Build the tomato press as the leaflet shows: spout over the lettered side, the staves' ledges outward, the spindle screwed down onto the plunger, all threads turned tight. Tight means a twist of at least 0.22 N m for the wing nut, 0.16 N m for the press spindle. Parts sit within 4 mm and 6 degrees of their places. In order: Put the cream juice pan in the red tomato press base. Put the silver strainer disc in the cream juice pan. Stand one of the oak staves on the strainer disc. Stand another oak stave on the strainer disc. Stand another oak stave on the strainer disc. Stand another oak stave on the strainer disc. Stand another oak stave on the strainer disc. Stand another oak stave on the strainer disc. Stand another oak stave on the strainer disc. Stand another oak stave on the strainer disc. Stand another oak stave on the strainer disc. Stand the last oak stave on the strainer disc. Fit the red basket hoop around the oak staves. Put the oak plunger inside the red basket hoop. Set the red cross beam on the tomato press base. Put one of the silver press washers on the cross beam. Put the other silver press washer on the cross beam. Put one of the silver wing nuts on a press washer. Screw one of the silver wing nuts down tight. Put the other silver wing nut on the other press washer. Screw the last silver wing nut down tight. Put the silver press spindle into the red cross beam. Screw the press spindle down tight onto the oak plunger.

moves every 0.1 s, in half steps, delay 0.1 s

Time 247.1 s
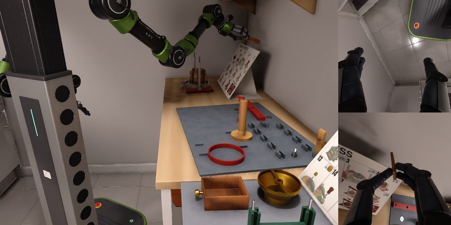C521 R603530619591541495523441422003t500489645i512509646m488509647e502543559 L367634588515595526452530418126t500575645i512426647m488426647e324559515

R414518642463436483500
R406520639464434482500
R402522634466434482500
R397524626469436483500
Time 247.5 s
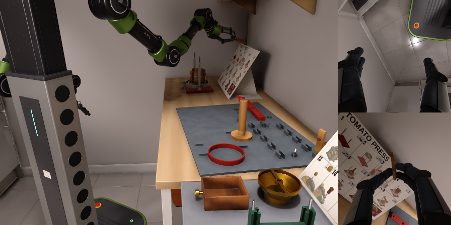C521 R589533644592534522540423450003t500489645i512509646m488509647e495543566 L367634588515595526452530418126t500575645i512426647m488426647e324559515

R392526621471436482500
R386528615471436482500
R380530611473436483500
R373530605475438482500
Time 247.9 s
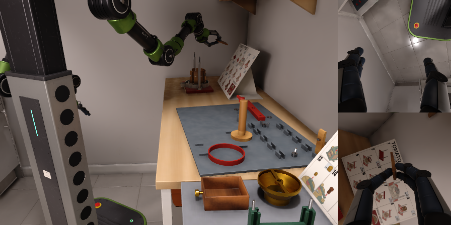C521 R570538666581531550544412482003t500489645i512509646m488509647e489543571 L367634588515595526452530418126t500575645i512426647m488426647e324559515

R370532598476438484500
R364534589478438483500
R361534582478436483500
R358536575479436481500
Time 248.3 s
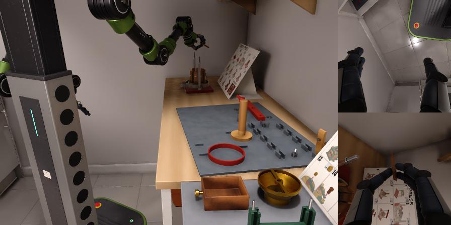C521 R547544684561532572537408510003t500489645i512509646m488509647e482543575 L367634588515595526452530418126t500575645i512426647m488426647e324559515

R357538567478434479500
R358542555477430475500
R362544543473426472500
R378546525470424465500
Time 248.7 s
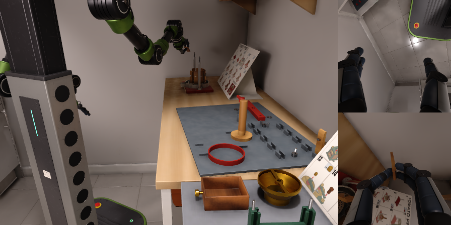C521 R522551696534537587515407534003t500489645i512509646m488509647e475543578 L367634588515595526452530418126t500575645i512426647m488426647e324559515

R397548508468422459500
R430550488465422454500
R461552469462424451500
R502550447457428449500
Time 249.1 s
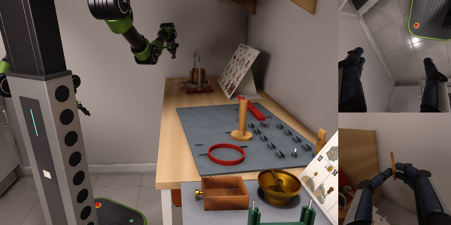C521 R506559698507548588479415548003t500489645i512509646m488509647e472543579 L367634588515595526452530418126t500575645i512426647m488426647e324559515

R533548430452434447500
R566540409448440448500
R584534395445448451500
R595524384446458464500
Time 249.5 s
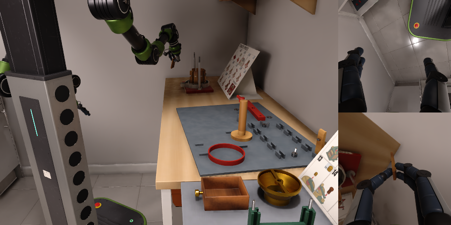C521 R511569685492573568432447550003t500489645i512509646m488509647e475543578 L367634588515595526452530418126t500575645i512426647m488426647e324559515

R595518386451472475500
R589518406460484487500
R577520435474494494500
R560520466486498497500
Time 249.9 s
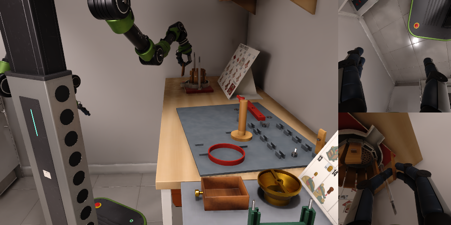C521 R527573666494590543417471548003t500489645i512509646m488509647e481542576 L367634588515595526452530418126t500575645i512426647m488426647e324559515

R540518487
R521512498
hold
hold
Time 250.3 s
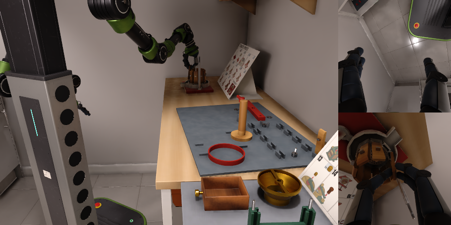C521 R534576664494592540417473549003t500489645i512509646m488509647e483541576 L367634588515595526452530418126t500575645i512426647m488426647e324559515

R499498498
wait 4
R501498497
hold
hold
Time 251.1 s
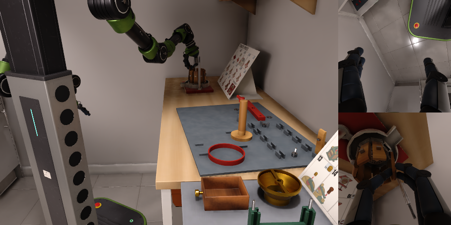C521 R534576664494592540417474549003t500489645i512509646m488509647e483541576 L367634588515595526452530418126t500575645i512426647m488426647e324559515

hold
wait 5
R503504503501500502500
R509508507502500504500
R509508507
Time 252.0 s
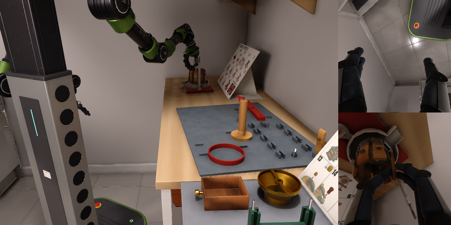C521 R534577664494591540417473549003t500489645i512509646m488509647e484540576 L367634588515595526452530418126t500575645i512426647m488426647e324559515

R505506502
R502504499
hold
R500502496
